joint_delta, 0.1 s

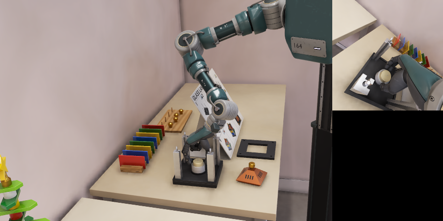R joints 70 40 -121 109 28 -83 142, 443 -173 62, 2 4 -100, 67 -74 -1, 46, tips 15 16 125, 24 77 125, 6 77 125, -10 40 66, -21 39 59. Torso joints 866. Base. Camera 1084 771 714, -45 -81 -36, -85 52 -9

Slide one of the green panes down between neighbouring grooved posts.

R524517509536516480489500t500499500i500500500m500500500r500500500l500500500 B500500500
